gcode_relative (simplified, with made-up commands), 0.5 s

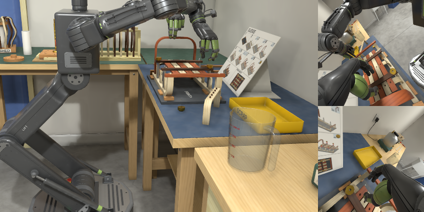R 546 -155 1015, -1 0 -100, 38 -92 0, 38, tips 15 20 124, 24 73 125, 6 73 125, -10 40 66, -21 39 60. L 437 80 1072, 1 1 -100, 0 100 1, 38, tips 15 -20 124, 24 -73 125, 6 -74 126, -10 -40 66, -22 -39 59. Base. Camera 108 -1483 1264, 17 93 -33, 99 -17 4

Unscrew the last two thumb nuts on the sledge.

T1 G91 G1 X25.9 Y40.3 Z-22.0 A0.1 B-0.2 C-19.1 S38.1
T2 G91 G1 X-54.9 Y-21.0 Z-66.3 A-0.5 B0.1 C-25.5 S38.4
